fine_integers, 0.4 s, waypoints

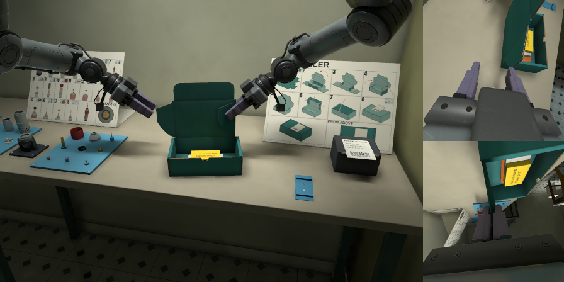R 310 -190 148, 2 76 -65, -100 2 0, 8. L 371 65 149, -5 -77 -64, -100 7 0, 50. Base. Camera -628 -66 543, 89 -6 -46, -8 -100 -2
30960,-19047,14779,-16851,17197,7789,760,37104,6486,14912,16258,-17535,7666,4972,0,0,0

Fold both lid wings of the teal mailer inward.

30933,-19090,14724,-16794,17228,7773,2,37001,4211,14854,16280,-17575,7605,4972,-33,12,-2
